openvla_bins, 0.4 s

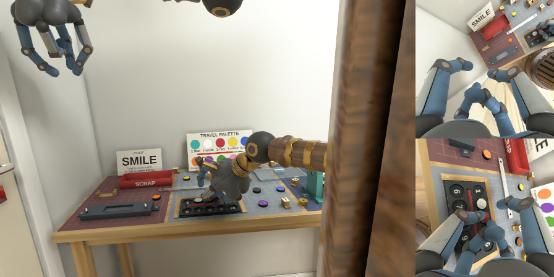R 8 193 747, -45 60 66, 70 -22 68, 12, tips 0 -12 178, 50 0 179, 0 20 176, 26 0 113. L -361 -176 569, -5 80 60, 96 -12 24, 30, tips 0 22 179, 50 0 179, 0 -27 179, 26 0 114. Camera 402, -6 -97 -25

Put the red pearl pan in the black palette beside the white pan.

128 128 128 128 128 128 24 128 122 129 128 128 128 128 134 130 128 128 128 128 128 128 128 128 128 38 128 128 128 128 128 128 128 128 128 128 128 128
